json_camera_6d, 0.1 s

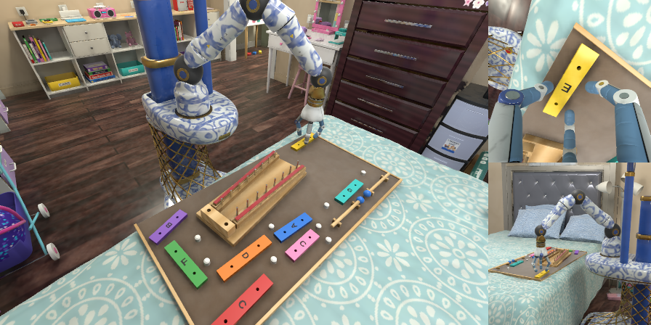R 268 -111 993, -2 76 65, 68 48 -55, 57, tips 0 -37 147, 31 18 146, -31 18 147. Base. Camera 597, 1 -77 -64
{"arm": {"position": [0.268, -0.111, 0.993], "rotation": [0.730, -0.428, 0.532, 0.683, 0.484, -0.547], "gripper": 0.057, "thumb": [0.000, -0.037, 0.147], "index": [0.031, 0.018, 0.146], "middle": [-0.031, 0.018, 0.147]}, "base": [0.000, 0.000, 0.000]}

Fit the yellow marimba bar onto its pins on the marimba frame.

{"arm": {"position": [0.268, -0.111, 0.993], "rotation": [0.730, -0.428, 0.532, 0.683, 0.484, -0.547], "gripper": 0.064, "thumb": [0.000, -0.040, 0.147], "index": [0.035, 0.020, 0.146], "middle": [-0.035, 0.020, 0.146]}, "base": [0.000, 0.000, 0.000]}
